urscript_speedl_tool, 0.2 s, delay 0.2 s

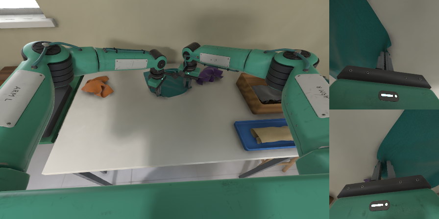R 131 560 599, 2 100 -1, -93 2 38, 17. L -36 560 539, 0 100 0, -44 0 -90, 3. Head -3 53. Camera 573, 0 80 60, 100 0 0

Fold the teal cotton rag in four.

speedl(in_tool([0.000, 0.006, 0.000, -0.03, -0.02, 0.00]), a=5) # right
rq_move(226) # right
speedl(in_tool([0.000, 0.000, 0.000, 0.00, 0.00, 0.00]), a=5) # left
rq_move(245) # left
set_head([0.00, 0.00])
